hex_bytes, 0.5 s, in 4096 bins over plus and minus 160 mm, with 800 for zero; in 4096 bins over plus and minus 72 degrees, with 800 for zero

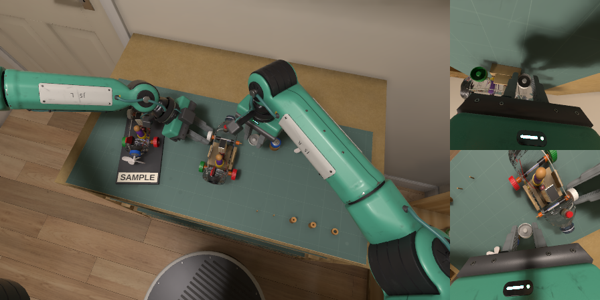R 61 603 275, -9 99 -11, -78 0 62, 29. L -71 654 313, 68 71 -17, 24 0 97, 29. Base. Camera 700, -2 93 38, 100 3 0

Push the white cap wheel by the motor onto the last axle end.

82881F7A480B6B44E9D39800800800800800800FFF800800800
